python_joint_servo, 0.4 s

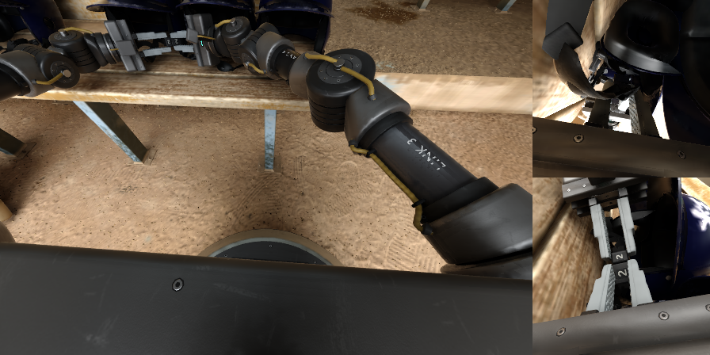R joints 90 -21 -109 26 5 24 -151, 715 298 56, 33 93 -17, 30 7 95, 18. L joints 92 57 -105 73 10 43 -161, 707 335 56, 51 -86 -9, 29 7 95, 22. Torso joints 73. Head 4 59. Camera 118 5 323, 51 3 -86, 7 -100 0
right.servo_j([1.576, -0.364, -1.896, 0.462, 0.084, 0.419, -2.636])
right.gripper.move(0.018)
left.servo_j([1.602, 1.001, -1.833, 1.273, 0.174, 0.758, -2.817])
left.gripper.move(0.022)
torso.move(0.073)
head.move(0.067, 1.029)

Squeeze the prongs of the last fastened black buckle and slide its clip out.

right.servo_j([1.573, -0.359, -1.893, 0.470, 0.091, 0.415, -2.637])
right.gripper.move(0.017)
left.servo_j([1.602, 1.002, -1.834, 1.275, 0.174, 0.759, -2.818])
left.gripper.move(0.000)
